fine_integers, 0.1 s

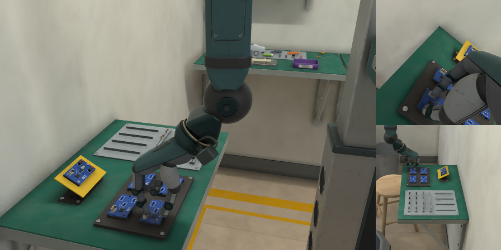R 131 -441 34, 12 -1 -99, -5 -100 0, 9, tips 15 29 124, 15 64 126, 6 44 74. Base. Camera 614 -259 427, -88 -22 -41, -24 97 0
13063,-44072,3396,31311,-735,1877,946,1536,2945,12395,1499,6396,12591,631,4387,7386,0,0,0

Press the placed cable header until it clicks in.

13093,-44219,4785,31355,-742,1879,1243,1543,2930,12396,1363,7019,12731,626,4379,7388,-6,0,2
